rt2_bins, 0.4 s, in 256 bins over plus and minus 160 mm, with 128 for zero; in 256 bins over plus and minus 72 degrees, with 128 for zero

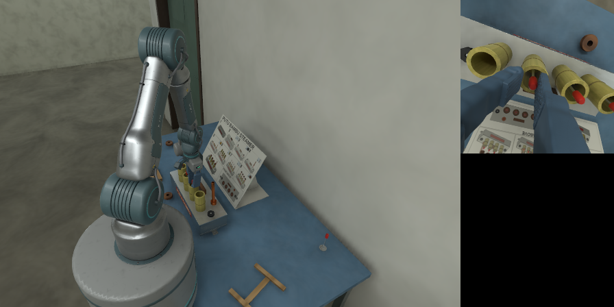R 303 300 174, -1 5 -100, -5 100 5, 21. Base. Camera -7 -583 1009, 39 70 -60, 88 -48 1

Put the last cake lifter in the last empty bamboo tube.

0 128 130 132 128 128 128 195 128 128 128
